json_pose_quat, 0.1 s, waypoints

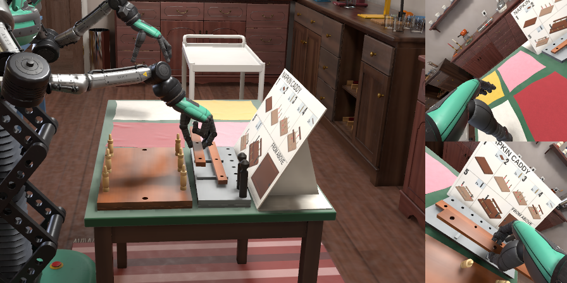R 529 -255 875, 1 0 -100, 100 -1 1, 18, tips 15 31 124, 23 65 125, 7 64 125, -10 42 56, -22 42 51. L 417 262 992, 1 0 -100, -100 0 -1, 96, tips 15 12 123, 21 -106 124, 4 -106 125, -13 -107 122, -28 -104 102. Base. Camera 385 -1682 1406, 12 93 -34, 99 -12 3
{"right": {"position": [0.529, -0.255, 0.875], "rotation": [0.005, 0.711, 0.703, 0.004], "gripper": 0.018, "thumb": [0.015, 0.031, 0.124], "index": [0.023, 0.065, 0.125], "middle": [0.007, 0.064, 0.125], "ring": [-0.010, 0.042, 0.056], "little": [-0.022, 0.042, 0.051]}, "left": {"position": [0.417, 0.262, 0.992], "rotation": [0.000, -0.707, 0.707, -0.004], "gripper": 0.096, "thumb": [0.015, 0.012, 0.123], "index": [0.021, -0.106, 0.124], "middle": [0.004, -0.106, 0.125], "ring": [-0.013, -0.107, 0.122], "little": [-0.028, -0.104, 0.102]}, "base": [0.000, 0.000, 0.000]}

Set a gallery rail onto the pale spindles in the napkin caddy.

{"right": {"position": [0.519, -0.249, 0.878], "rotation": [0.002, 0.716, 0.698, 0.000], "gripper": 0.004, "thumb": [0.018, 0.058, 0.114], "index": [0.022, 0.052, 0.121], "middle": [0.006, 0.051, 0.119], "ring": [-0.010, 0.041, 0.057], "little": [-0.021, 0.041, 0.052]}, "left": {"rotation": [0.002, -0.708, 0.707, -0.001]}, "base": [0.000, 0.000, 0.001]}
